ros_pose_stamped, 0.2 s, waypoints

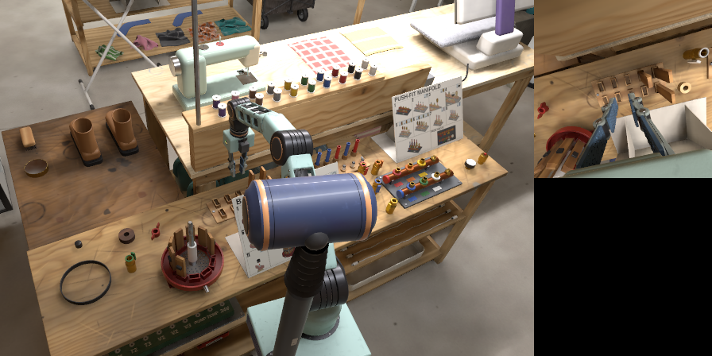R 663 20 184, -1 0 -100, 17 -99 0, 26. Base. Camera -443 394 1378, 63 -28 -72, -33 -94 8
pose: {position: {x: 0.6632, y: 0.0197, z: 0.1842}, orientation: {x: 0.996, y: 0.084, z: -0.005, w: 0.002}}
gripper: {position: 0.0259}
base: {forward: 0.0000, left: 0.0000, turn_left: 0.000}

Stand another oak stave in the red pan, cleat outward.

pose: {position: {x: 0.6816, y: -0.0309, z: 0.1698}, orientation: {x: 0.997, y: 0.083, z: 0.001, w: 0.001}}
gripper: {position: 0.0289}
base: {forward: -0.0001, left: 0.0001, turn_left: 0.000}
